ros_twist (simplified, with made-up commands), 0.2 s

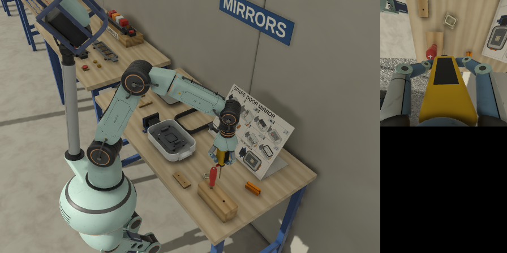R 328 -330 242, 1 4 -100, 86 -51 -1, 37, tips 0 -27 146, 28 15 146, -14 16 145. Base. Camera -384 -990 1241, 48 59 -65, 79 -61 2

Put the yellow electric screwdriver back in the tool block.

twist: {linear: {x: -0.127, y: -0.195, z: -0.007}, angular: {x: 0.02, y: 0.00, z: -0.04}}
gripper: {position: 0.022}
thumb: {thumb_x: 0.000, thumb_y: 0.000, thumb_z: 0.000}
index: {index_x: 0.000, index_y: 0.000, index_z: 0.000}
middle: {middle_x: 0.000, middle_y: 0.000, middle_z: 0.000}
cmd_vel: {linear: {x: 0.000, y: 0.000}, angular: {z: 0.00}}
